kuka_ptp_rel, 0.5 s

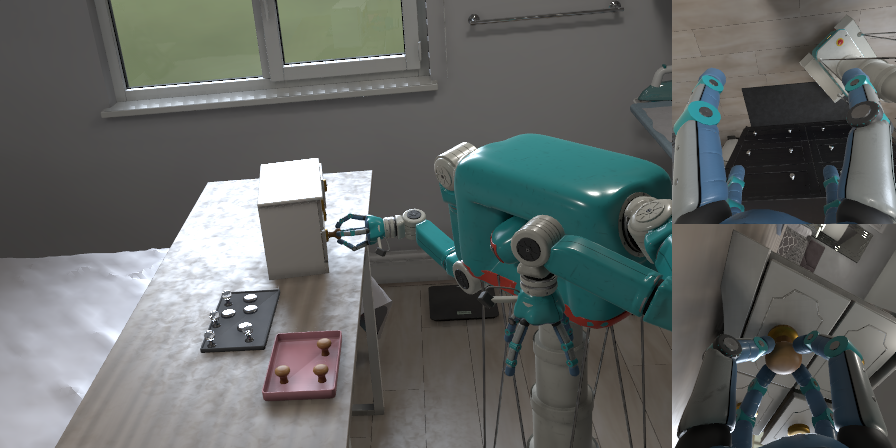R joints -8 -2 96 103 94 -65 -56, 135 -707 83, 85 -53 1, -19 -29 94, 28, tips 0 -21 122, 20 0 122, 0 20 122, -21 0 122. L joints 67 68 -40 126 -79 107 -17, 376 253 249, 0 1 -100, 0 -100 -1, 126, tips 0 73 123, 73 0 123, 0 -73 123, -73 0 123. Torso joints 489. Base. Camera 1285 1073 1065, -49 -77 -41, -81 58 -11

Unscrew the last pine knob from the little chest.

R: PTP_REL {A1 -0.03, A2 -0.62, A3 0.25, A4 0.29, A5 0.53, A6 0.27, A7 29.28}
R: GRIP(36.5)
R: SET_thumb({thumb_x 0.0, thumb_y -12.3, thumb_z 3.2})
R: SET_index({index_x 13.7, index_y 2.0, index_z 4.4})
R: SET_middle({middle_x 0.0, middle_y 14.4, middle_z 4.6})
R: SET_ring({ring_x -13.9, ring_y 2.0, ring_z 4.5})
L: PTP_REL {A1 -0.11, A2 0.14, A3 0.07, A4 0.07, A5 0.01, A6 -0.07, A7 -0.08}
